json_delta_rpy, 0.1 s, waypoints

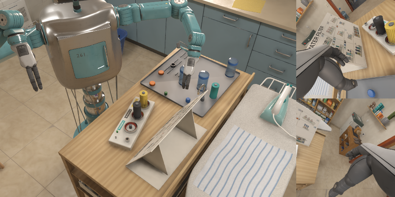R 442 -273 443, 0 0 -100, 100 0 0, 96, tips 15 -12 123, 21 106 124, 4 106 125. L 474 399 180, 0 -1 -100, -79 61 -1, 54, tips 15 -12 124, 23 -81 125, 6 -81 125. Base. Camera 1342 -221 1142, -63 29 -72, 43 90 0

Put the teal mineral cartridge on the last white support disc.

{"right": {"position": {"x": 0.0, "y": 0.1, "z": 0.1}, "rotation": {"roll": -0.1, "pitch": 0.1, "yaw": 0.0}}, "left": {"position": {"x": 2.7, "y": 54.2, "z": -3.0}, "rotation": {"roll": 0.3, "pitch": 0.0, "yaw": 1.0}, "thumb": {"thumb_x": 0.1, "thumb_y": 0.5, "thumb_z": 0.0}, "index": {"index_x": 0.9, "index_y": -0.2, "index_z": 0.0}, "middle": {"middle_x": 0.0, "middle_y": -0.4, "middle_z": 0.2}}, "base": {"forward": 0.0, "left": -0.1, "turn_left": 0.0}}
